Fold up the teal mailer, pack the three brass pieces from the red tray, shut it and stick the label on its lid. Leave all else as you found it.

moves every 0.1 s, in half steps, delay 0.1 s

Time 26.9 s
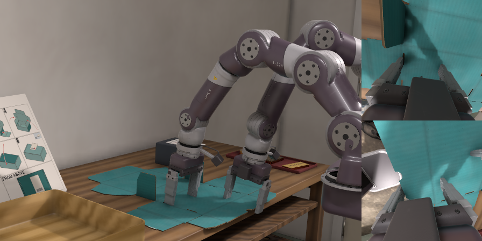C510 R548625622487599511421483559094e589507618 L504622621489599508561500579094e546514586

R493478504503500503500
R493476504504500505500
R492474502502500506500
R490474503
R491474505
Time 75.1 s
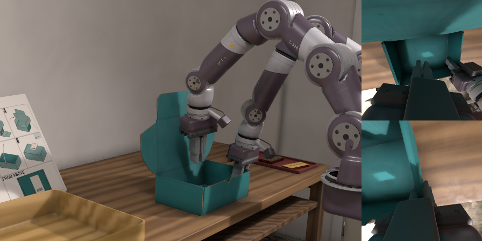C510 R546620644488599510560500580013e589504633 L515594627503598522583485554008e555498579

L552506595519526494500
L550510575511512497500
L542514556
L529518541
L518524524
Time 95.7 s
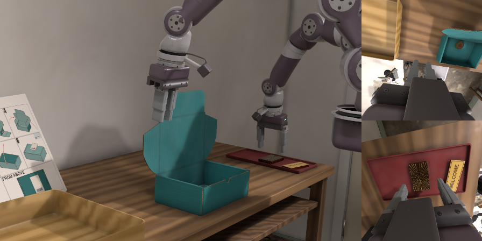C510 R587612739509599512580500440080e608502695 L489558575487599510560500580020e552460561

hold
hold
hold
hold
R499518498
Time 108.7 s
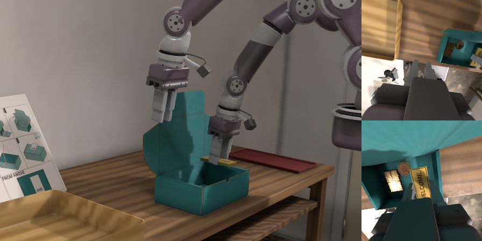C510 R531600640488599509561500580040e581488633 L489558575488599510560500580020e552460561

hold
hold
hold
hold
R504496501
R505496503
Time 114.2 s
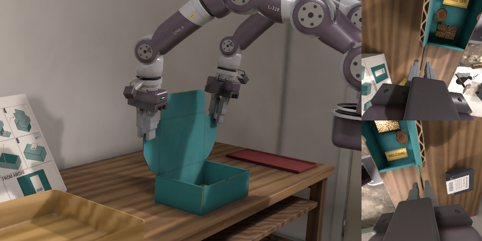C510 R530578672487599497421492561018e589478655 L479578607500599513580508440018e535485578

R512500492501500502488 L512498492501500504488
hold
R502498501501500502500
R501498502
R504498499501508502500 L504500501500494500500
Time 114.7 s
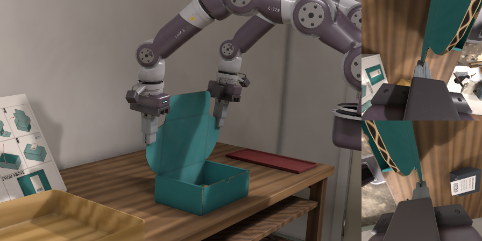C510 R532580670489599496421493561002e589478654 L481579605500599513580507440002e536484578

R509498495499518502500 L510500497502482499500
R514500485497542503500 L522500491501458498500
R522500475495572504500 L534502488503428495500
R522500462495592506500 L545502491505408494500
R517500453493604504500 L553502496505396494500
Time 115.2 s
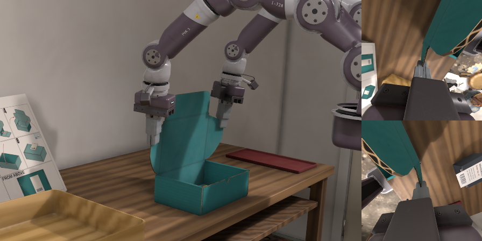C510 R534580667486599499446493584002e591475652 L485579604497599515595507468002e538480576

R508500450493608504500 L554500507504392493500
R499500448493608504500 L553500515504390493500
R489500451491604505500 L547500523504394493500
R480500456491602505500 L538500530505398494500
R479498467493584504500 L528500529505416494500
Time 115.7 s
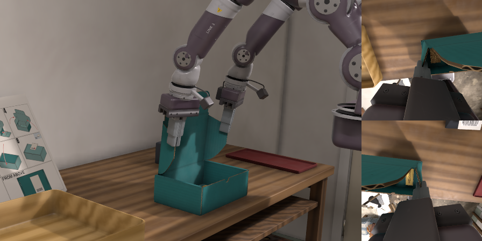C510 R535580654485598510544498590002e590472641 L498580606487598512576502565002e547471579

R487498477495556504500 L517500522503442495500
R498500494496516501500 L506500506501482498500
R513500509500472500500 L496500487500526500500
R522500523504438499510 L486500475498562501510
R523498535505416496508 L476500470496584501508
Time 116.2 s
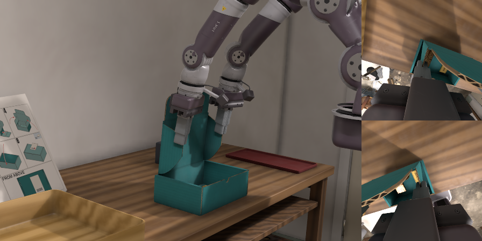C510 R532580650487598512570501572002e589474638 L501580610485598510551499586002e549471582

R518498540505414494518 L469498472494586502517
R512496538503424495500 L469496482494576502500
R507488529501442496509 L476488490496558501511
R505478517501466498500 L486478494498534501500
R505462509502482499500 L494462494500516500500
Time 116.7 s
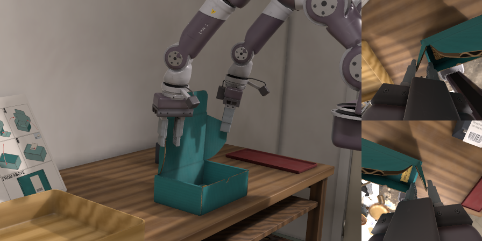C510 R536580659486599503506497600030e592472646 L493579604493599513595503531030e544474577

R509444503502490499500 L500444492500510500500
R508444506498506501513 L506428494499494502500
R498458515493528504500 L510416499500470506500
R487470527488558508512 L516414512502452508496
R479478535481588512500 L521416527504444505500
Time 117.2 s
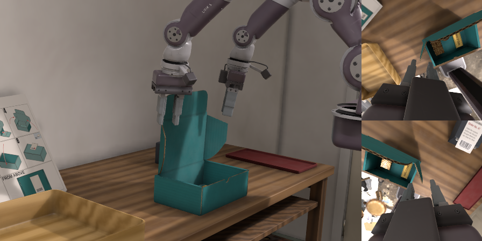C510 R536568662484599502507499600043e597466647 L493563602490599513594505533030e550465574

R474482537477602515512 L526430551507444502500
R471486536477604515500 L528448579510450499500
R478490530483584512506 L523470596512460498494
R485492519488554508500 L511488605510468499500
R492494509495528506500 L504498582506478498500
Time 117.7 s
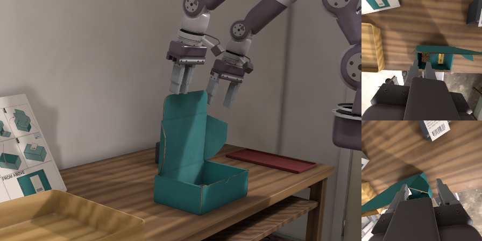C510 R530563671474597503579520557073e597466651 L499546619481597514569503573020e561457578

R499496502499510502500 L503500539504490499500
hold
hold
hold
hold
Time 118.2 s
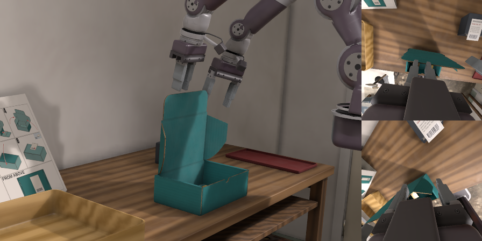C510 R528563672473596504586523546073e598466651 L499546630481597515561500580020e560460584

L501500502
L500500500
R502498499 L500500500
hold
hold
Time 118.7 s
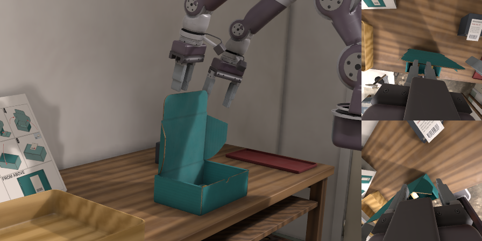C510 R528563673473596504586523547073e597466651 L499547630481597515561500579020e560460584

L501510502
L501520504
L504516501498500501500
L511510495498498499500
L523514485496500493500
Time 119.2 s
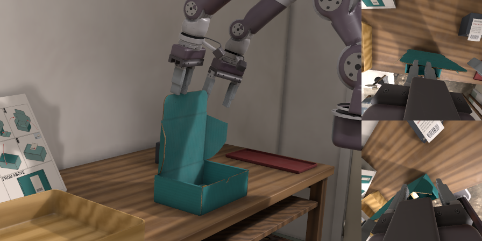C510 R528563673473596504586523547073e597466651 L499549631481597514561500579020e559461585

L533520478493500490500
L536526474492500488500
L536532474492500488500
R498500501 L532542476492500488500
L529550479493500490500
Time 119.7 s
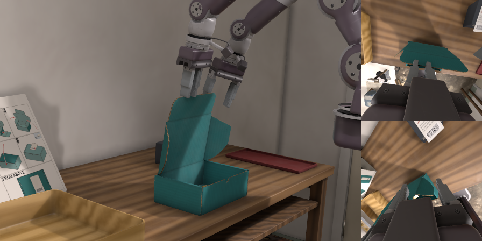C510 R529563672472596504585523547073e597467652 L506551625487599510560500580020e561460584

L524556482493500492500
L519554486493500492500
L515554489493500490500
L509554495493500490500
L500552500496500493500
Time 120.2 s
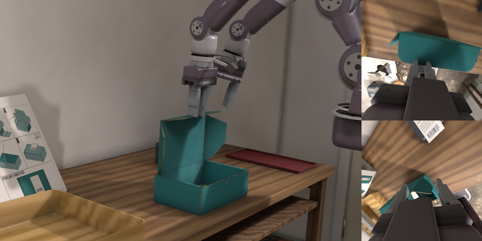C510 R528563673473596504586523547073e597467651 L511564621496600503561500580020e558464586

L492546507496500495500
L485540513
L481536514
L485526511
L490514507
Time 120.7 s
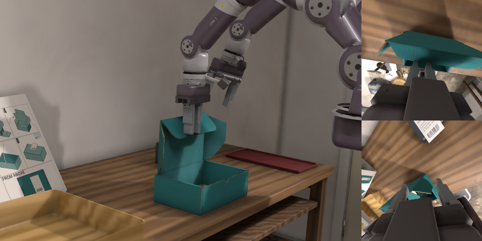C510 R528563672473596504585523547073e597467651 L508576623500600499560500580020e551474591

hold
L502500499
L517492488503500503500
L532484474504500505508
L535478450506500506500
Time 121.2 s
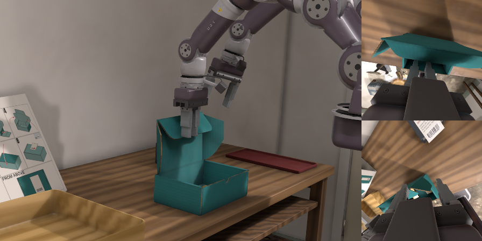C510 R528563673473596504586523547073e597467651 L508577623499600500560500580020e551474591

L526474427507500508511
L493470416507500510500
L457468413505500511508
L440466418505500509500
L433466437508494506516
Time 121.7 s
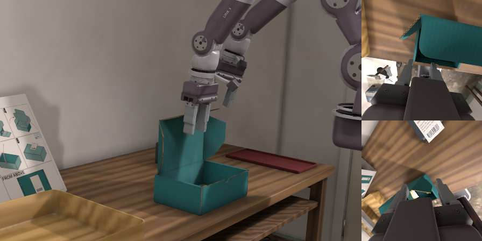C510 R528563672472596504585523547073e597467651 L509570604490599507561500580044e556463578

L411466489518472497500
R501498498 L392468543526450490513
R493498490 L400478562526446490500
R485498479 L424486559520454492500
R486498473500498500500 L476490551513474496500
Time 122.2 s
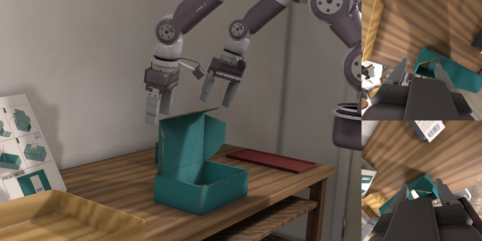C510 R527563671472596504586523547073e597467651 L484562605490597521534483593073e545469573

R486496473 L518494545
R492494481 L526494532
R498496492 L515498514
hold
L501500502
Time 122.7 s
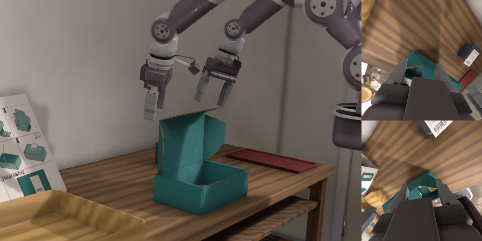C510 R523562666473596504585523547073e595468648 L483561615489596526522477595073e544471577

hold
hold
hold
hold
R504498501 L504496499
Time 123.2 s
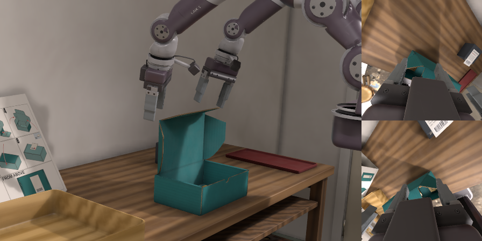C510 R523562666473596503585523547073e595468648 L483561615489596526522477595073e544471577

hold
R504498499
R504498499 L504498501
hold
hold
R497524505496500495500 L497524503496500495500
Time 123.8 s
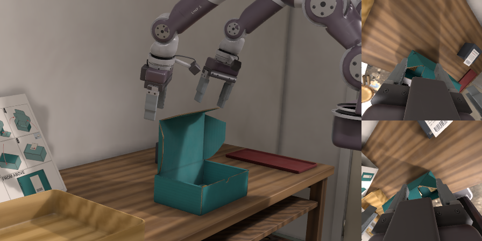C510 R523562666473596503585523547073e595468648 L483561615489596526523477595073e545471577

R492550507493500490496 L494550506493498490496
R492564502490506488500 L500562506492494486500
R500558494489516491490 L511558503492486488488
R509536483488532495500 L523536499497468489500
R511512476489548499500 L529510500499452490500
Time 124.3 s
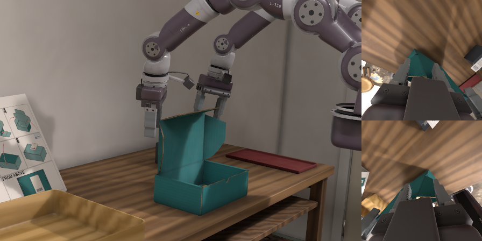C510 R522576666481598497591519537059e588478651 L483575616498598519512481598059e539481580

R510500478489552499500 L525498499502448491500
R507498483489548499494 L519500501502450491494
R502500487491546498500 L516502504501452489500
R501502489491544498493 L514500506500456492493
R499502490492536500500 L512500505500466494500
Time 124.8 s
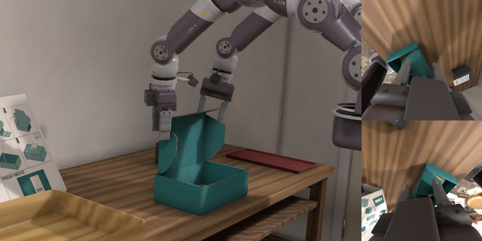C510 R523577661481598498598518491047e588478648 L488576616498598519464481591047e541479581

R499500490494524500500 L510500505501476496500
R500500494498510501500 L507500504501488498500
hold
R502498499
hold
R504498499500500500495 L504500501500502500495
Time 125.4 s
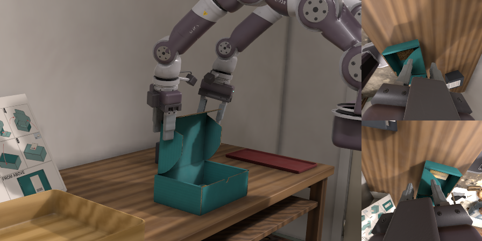C510 R523578659481598498595518475047e587478648 L490576617497598519450482585047e541478582

R510504491500496500500 L511506497501506502500
R518510482501492502497 L520512492501512502500
R523516480501492502500 L525516486501512502500
R525520480501494502500 L528520483
R531528478500498500500 L531528478
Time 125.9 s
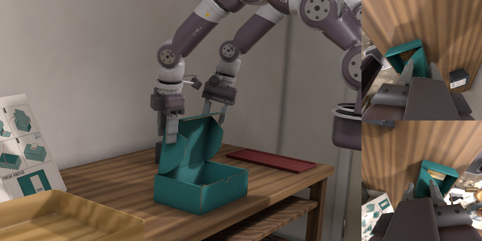C510 R525579657481598497596518479040e588477646 L492578616498598519455482588042e542478581

R534538475500504500506 L534536475500498500504
R532548476498508501500 L532546476499492498500
R530552481499502498506 L529548479499496498500
R524546489507464489500 L521546481491534505500
R519536492516430485500 L514540485480570510500
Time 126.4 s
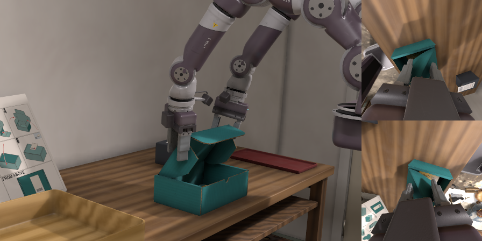C510 R534590650481598497596518478049e587479644 L501589609497598520454481587046e542479580

R517534493512448490500 L513538488483554507500
R514532492 L515536489492520502503
R513524494502498499500 L512526492
R507514496 L509516495
hold
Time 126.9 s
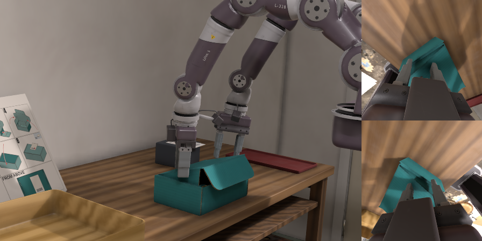C510 R538600648488599500598512513048e584485642 L503599606497599511487489599049e541484582

hold
R502498501
hold
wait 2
R509488510
R522478525 L502496499
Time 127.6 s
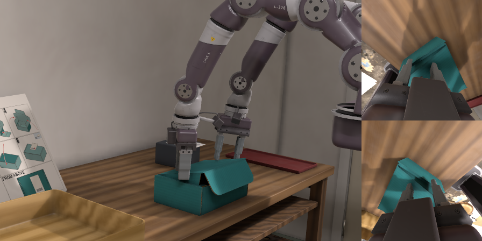C510 R538601648489599500598511513048e583486642 L504600606498599511487489599049e540485582

R537470547 L501480502
R546468561 L495462506
R532472551502506508500 L482448518
R513478536507512517497e515472516 L471436528501496502525e505490503
R502480535509518524500 L489418518497468503500
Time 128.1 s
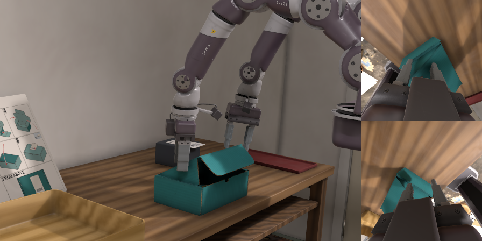C510 R546594660485599500598514511048e590478649 L502593607498599511487489599049e542481582

R497478539511522530500 L516406506495440504537e544428501
R499482538509522531500e540502502 L537424505497434503500e542434502
R498486534508518527500 L543450510500440500500e537456504
R498492536508516525500 L548468521501446498506
R491494545509520529500 L555480542503454497500
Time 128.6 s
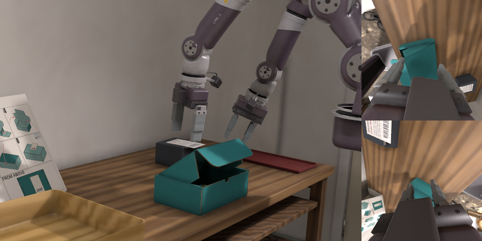C510 R545589669462592514592538496045e598475651 L506573611491599507444490582088e553467582

R487502552509522535497 L559492557503464497500
R482508558509522537500 L560496566503474497500
R479514561510522539500 L553498557501486498500
R475524564510522541500 L530498531
R473530563510520541500 L509500508502498499500
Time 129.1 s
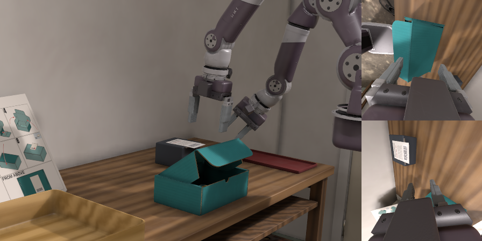C510 R540591684440574530573566483042e597483656 L520570626491599506422489561094e562464589

R470534559510518541500
R471534557512516540500
R474534552512514540497e504612513 L501498498e498500501
R480530544512510538497
R485524534510508533500
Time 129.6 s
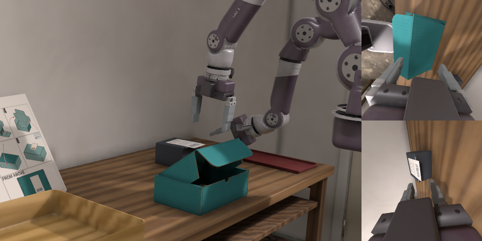C510 R531600700423544546540590481040e594508663 L521571627491599507421489560094e562464590

R490518524509506522500
R497510511505502511500
hold
hold
hold
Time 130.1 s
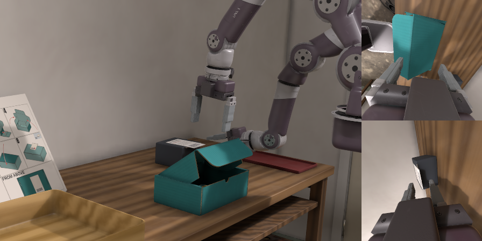C510 R528604706419527551522596485039e595523665 L521571627491599507421489560094e562464590

hold
R499498498
R499500496 L499500498
hold
hold
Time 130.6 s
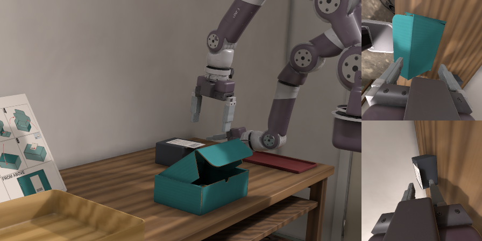C510 R528604705419527551522596485039e594523665 L521571627492599507421489560094e562464590

hold
R489502505 L521528487497500497491
R476504509 L539556476494500495485
R472506511 L532556480494500495500
R472506513 L517542488496500495495
R474504512500502500500 L512530492
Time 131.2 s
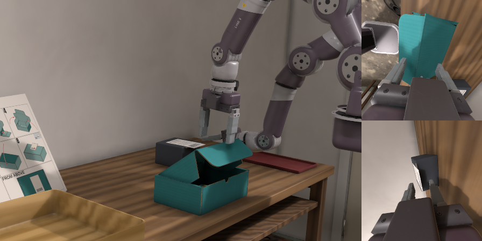C510 R523605707419527552522596486039e593526665 L526580623494600504421493561079e560467592

R478502511 L508522493500500500497
R484498509 L505516496
R490498507500500500461 L502514499502500501500
L497514503504500505500
R500500500 L493516504504500507500
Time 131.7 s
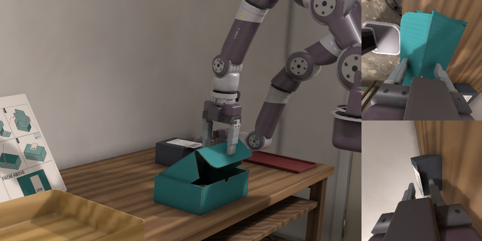C510 R518606711419526552522596486024e592529665 L528587622495600504421494561071e558471594

L490522507507500508500
L488530508507500508497
L488526508507500508500
L490516507506500506500
L495514506504500505500
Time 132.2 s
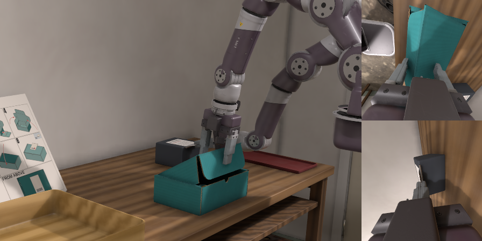C510 R517604711418523553520597487000e592529665 L526593624489599508421487560068e556476596

L499518502501500504506
L500518500
R502514499 L500516500500500500508
R502508499 L501514498
R502502499 L503512497499500498508
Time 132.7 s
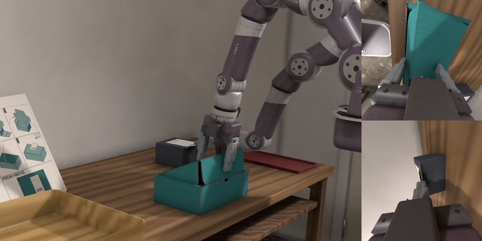C510 R517604711418523553519597487000e592530665 L525597624486599510422483560079e555479597

R502490499 L505512494496500493500
R502476499 L508510493493500490507
R504458499 L512508490490500488500
R507452496 L515508489491500490500
R510448493 L514516490493500492500
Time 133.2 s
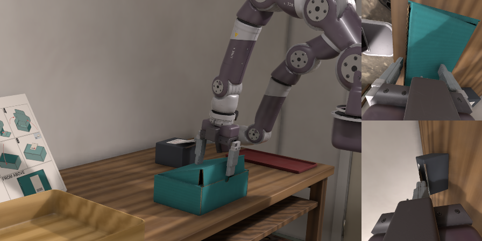C510 R517600711419527552522596485000e592522666 L526600624492599506421490560094e554481598

R514450490 L508518493
R515456489 L505518496
R515464489 L505518496
R510478493 L503512497
L503506497
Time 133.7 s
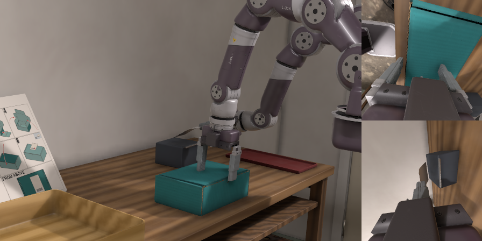C510 R521588709419527552523596485000e594510664 L527604623495600504421494561094e552484600

L503502497
L503496497
L503474497
L503452497501500502500
L504458499
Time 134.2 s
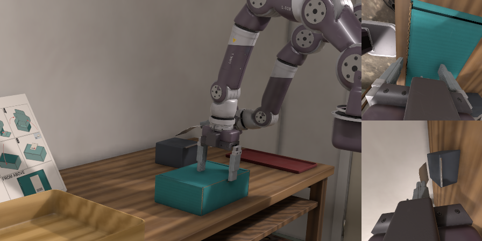C510 R521587709419527552522596485000e594509664 L527604622495600503421494561094e553483599

L502480499
L500492500
hold
hold
hold
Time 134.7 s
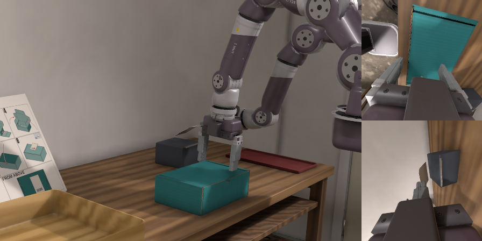C510 R521587709419527552522596485000e594509664 L528597623494600504421493561094e555478597

hold
hold
R514496464501502504500 L481494487501522502485
R527492429504504505500 L460490472499544504469
R532488407504508505500 L449486461497560505500
R537488395504510507500 L441484457495572506484
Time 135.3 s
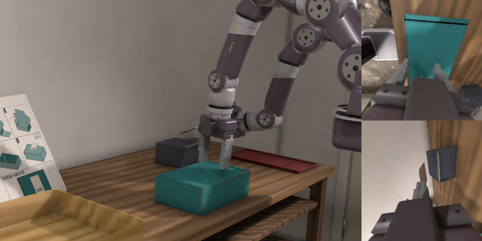C510 R524586701419525554520597486000e594507659 L523596620493600504432492573063e553478595

R538490390506508506500 L436482455496580507500
R534494391506506506500 L434482455496584507485
R526496394504504505500 L432480456497586509500
R521500396503502503500 L434482455497584509484
R514504395 L439482458494578508500
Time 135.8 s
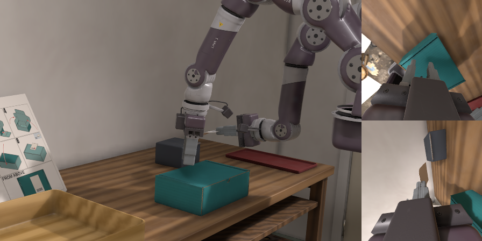C510 R533584672422519560515598489000e591506636 L505591608491599507502494600032e545477584

R507510391501500504500 L445484462494570508484
R502512391501500504500 L455486470498556507500
R503516393 L466488477497542505500
R501516399501500502500 L482492489497524503500
R500516410 L495496497
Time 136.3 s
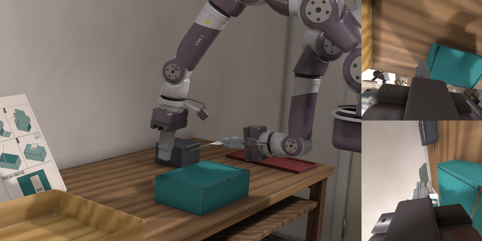C510 R534587643422516560512599490000e593511611 L490588598489599509558499582000e540478576

R500514425
R499508442
R501504468
hold
R502498499
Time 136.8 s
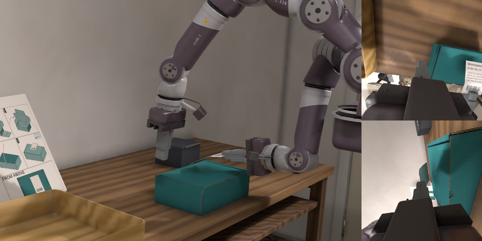C510 R534591624422515561512599491000e596516598 L490587597489599509561500580000e540479576

hold
hold
hold
R502496501 L504498501
R503496503
hold
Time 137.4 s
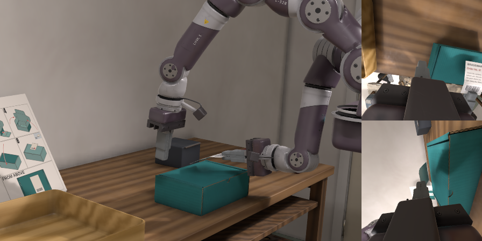C510 R534591624422515560512599491000e596516598 L490587597489599509560500580000e540479576

hold
hold
R500520500
R496538501
R496540501
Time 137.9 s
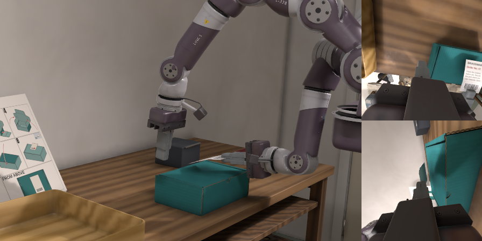C510 R533594625422515560512599491000e596517598 L490587597489599509560500580000e540479576

R500534500499498496500
R502528501496498495500
R504520501494500494510
R504508499496500495508
R502498499
